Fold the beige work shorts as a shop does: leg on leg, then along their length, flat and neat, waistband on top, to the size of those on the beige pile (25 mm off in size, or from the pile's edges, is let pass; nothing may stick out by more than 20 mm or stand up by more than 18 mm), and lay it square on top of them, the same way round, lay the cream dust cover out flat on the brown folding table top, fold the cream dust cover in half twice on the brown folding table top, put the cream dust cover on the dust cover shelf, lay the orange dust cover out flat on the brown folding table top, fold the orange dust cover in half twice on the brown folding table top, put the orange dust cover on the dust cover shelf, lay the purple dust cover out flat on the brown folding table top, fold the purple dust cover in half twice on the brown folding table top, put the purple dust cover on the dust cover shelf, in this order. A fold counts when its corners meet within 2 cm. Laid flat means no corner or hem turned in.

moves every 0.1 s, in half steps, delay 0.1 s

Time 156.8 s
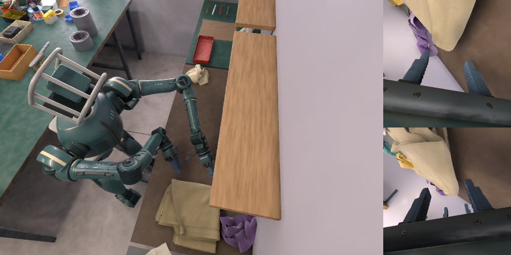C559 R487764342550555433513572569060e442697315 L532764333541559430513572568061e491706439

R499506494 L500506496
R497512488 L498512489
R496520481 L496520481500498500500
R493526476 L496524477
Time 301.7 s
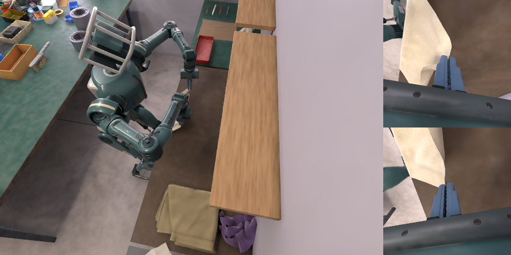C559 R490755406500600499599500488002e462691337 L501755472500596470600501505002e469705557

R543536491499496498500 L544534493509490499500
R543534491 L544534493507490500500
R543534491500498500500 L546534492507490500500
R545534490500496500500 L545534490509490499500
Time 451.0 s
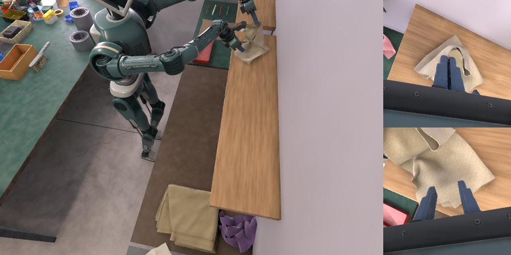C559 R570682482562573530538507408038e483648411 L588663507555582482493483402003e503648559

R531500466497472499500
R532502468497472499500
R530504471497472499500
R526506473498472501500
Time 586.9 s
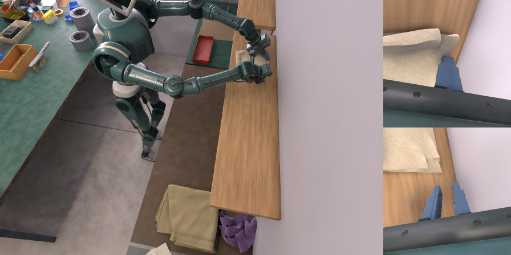C559 R594684432566559547571431486020e485667398 L605691471567572483571431487000e510654528

L503502505
hold
L501502502
hold
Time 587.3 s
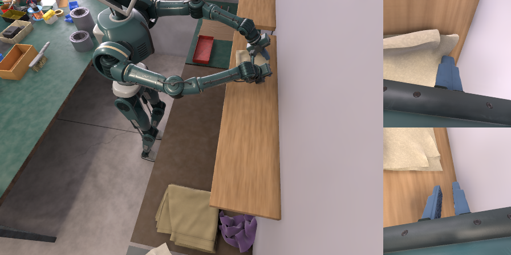C559 R594684432566559547571431486020e485667398 L606691472567572483571431487000e510654528

hold
R499498503498502501480 L500494500
R499494505495504503500 L500484500
R496492516493506504500 L496472500
R494492529491510505500 L492468502
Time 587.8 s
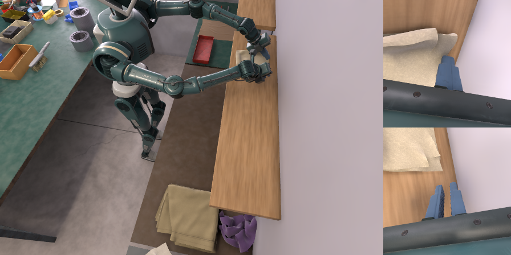C559 R594683433566561544572432486003e485666398 L606689472567572483571431487000e510653528

R494496534488512507500 L490472506499502503500
R492500535485512506500 L486482508496504505500
R493502536485514506500 L483488514496504505500
R496502537485514506500 L479492519497504506500
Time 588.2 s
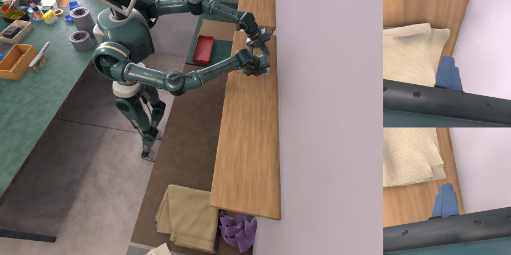C559 R592682440567567532574434486000e486662401 L603684473565573480572432487000e510650534

R496502537487512505500 L477494525497504506500
R495506535489510504500 L479496528497504506500
R494504534490508503500 L482496524496504505500
R496502530490508503500 L483496519498502504500
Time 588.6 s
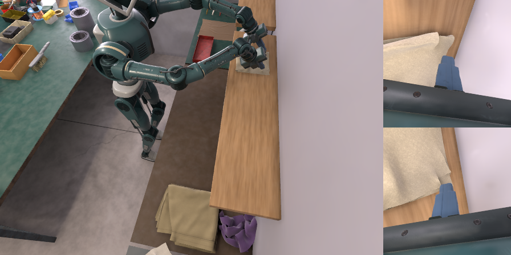C559 R591683449567572519575435486000e488659407 L598683479561575476575435486000e510649544

R496502521 L488498516499502503500
R496502514497504502500 L493500511499502503500
R499502505
L498500501
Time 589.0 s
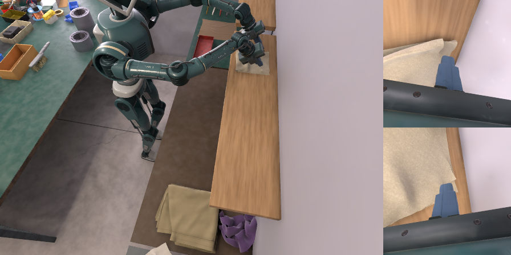C559 R590683453566574514575436486000e489658410 L596682481560576475575436486000e509648548

hold
L500500500
R501500502
R505502504498500501500 L499504498
R509506508497502499500 L494508494502498499500
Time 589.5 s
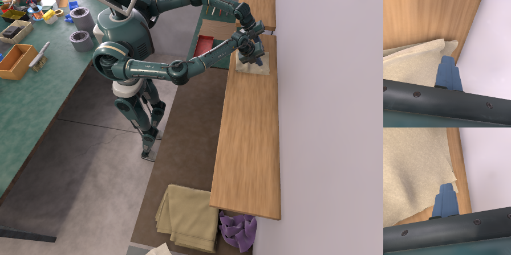C559 R590684453566574514575436486000e489658412 L596682482560576475576436486000e509648548

R515510514496504500500 L492514491504496500500e498492492
R519514517496504500500 L491518489506494499500
R514516513496504500500 L494522494
R506520503 L498526497502498499500
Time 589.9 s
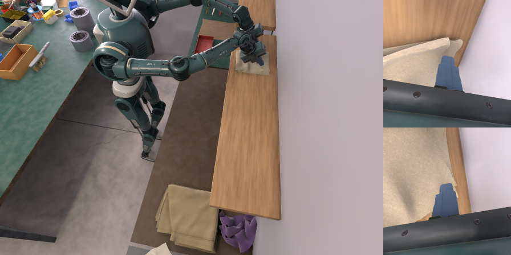C559 R594686456566575509575435486000e490658419 L594686480561576479576436487000e509648546

R503518501 L500522500
R502514499 L499512498
L500504500
R498502501
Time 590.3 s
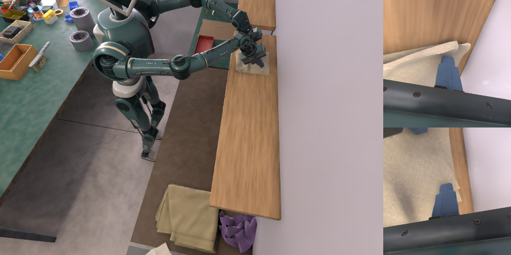C559 R594689456566575509575435486000e491660420 L594689479561576480575436487000e510649546

hold
hold
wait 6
R502500499
R502502499
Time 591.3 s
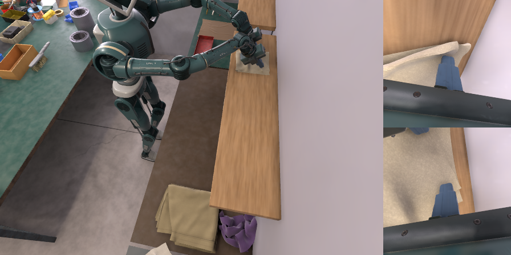C559 R594689456566575509575435486000e491660420 L594689480561576480575436487000e510649547

R501502502 L502502499
R501502502
hold
hold
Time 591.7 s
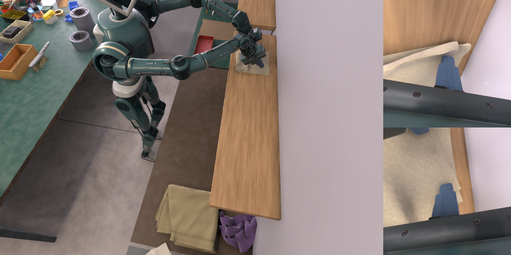C559 R594690456566575509575435486000e491660420 L594690479561576480575436487000e510649546

hold
R502502499 L502502499
R504502500 L506502499
R507502500 L508502498
R507500500 L507502500
R507500500 L507502500
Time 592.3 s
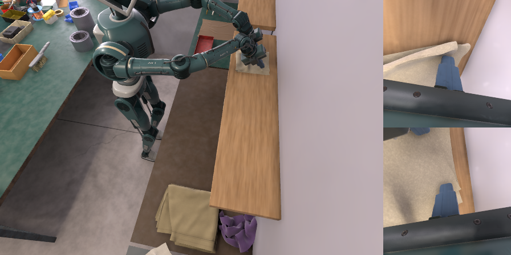C559 R595690456566575509575435486000e491660422 L595690479561576480575436487000e510650545

R506500499 L506502499
R506500499 L508502498
R504502500 L508502498
R504502500 L507502500
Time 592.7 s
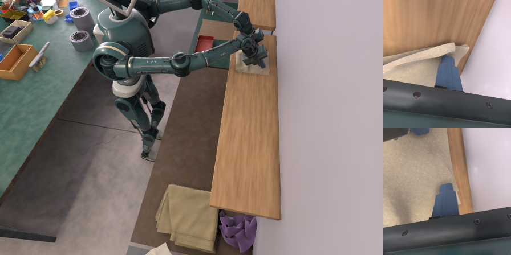C559 R597690456566575509575435486000e491660425 L597690479561576480575436487000e510651543

R506502499 L507500500
L506500499
R503500501
hold
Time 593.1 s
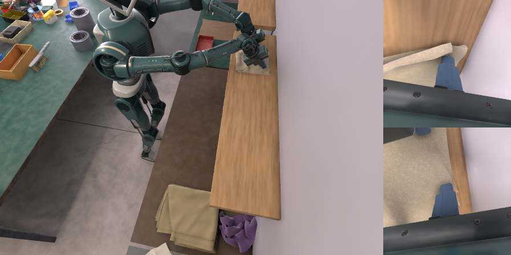C559 R598691456566575509575435486000e491659427 L598691479561576480575436487000e510651542

hold
hold
R497498499 L498498501
R495496499 L494496501
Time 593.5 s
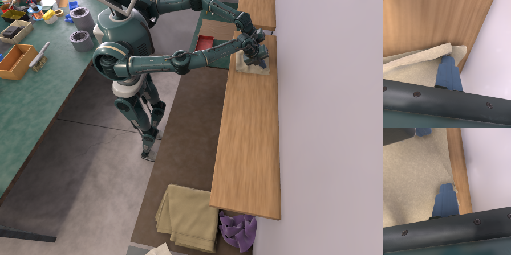C559 R598691456566575509575435486000e491659427 L598691479561576480575436487000e510651542

R490496499 L489494502
R487496501 L487494501501500502500
R487496501 L484496500503500501500
R485498502 L484498500
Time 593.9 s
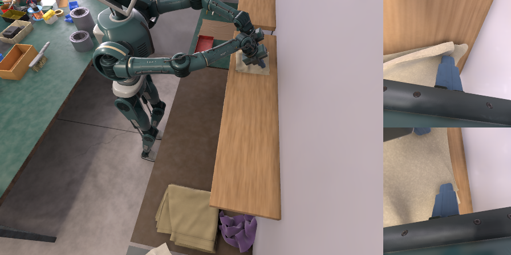C559 R595689456566574509575435486000e491660421 L596689479561577480576436486000e510650544

R487504501 L488504503
R489508502 L490506503
R494508501 L494506501
L497504499
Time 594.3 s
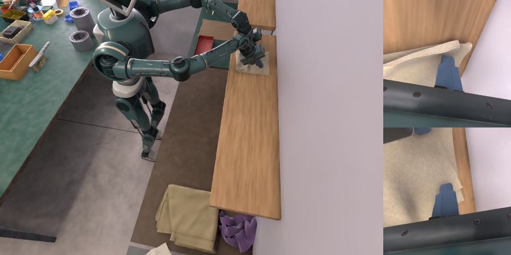C559 R593690456566574509575435486000e490661417 L593690479561577481576436486000e510650547

R498502501
L500502500
hold
hold
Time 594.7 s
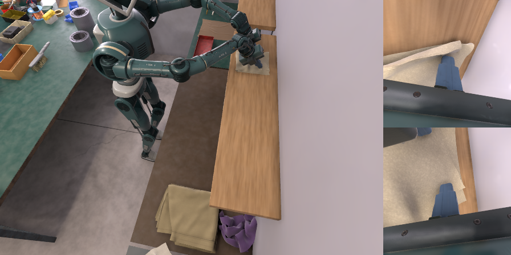C559 R593691456566575509575435486000e490661417 L593691479561577481576436486000e510650547

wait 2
R502502499 L502502499
hold
R503502501 L502502499
L502502499
L502504499
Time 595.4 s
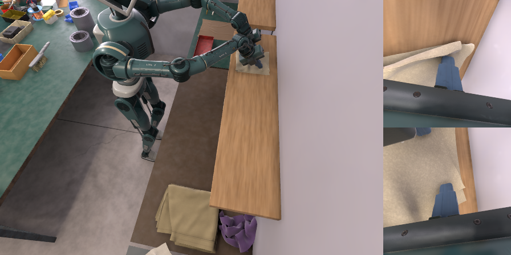C559 R593691456566575509575435486000e490661418 L593691479561577481576436486000e510650546

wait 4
R502504499
L502502499
hold
hold
L502504499
